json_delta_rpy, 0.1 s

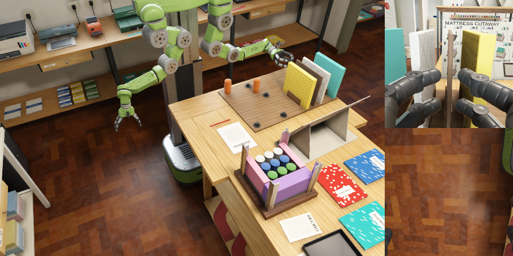R 128 -473 806, 2 -14 -99, 0 99 -14, 126, tips 18 -74 147, 18 74 147, -18 74 147, -18 -74 147. L 279 585 1028, 100 4 0, 4 -100 0, 17, tips 19 16 147, 18 -16 146, -18 -16 147, -18 16 147. Base. Camera 1530 -565 2070, -67 25 -70, 40 92 -6

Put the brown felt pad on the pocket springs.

{"left": {"position": {"x": 2.6, "y": 0.0, "z": -0.1}}}
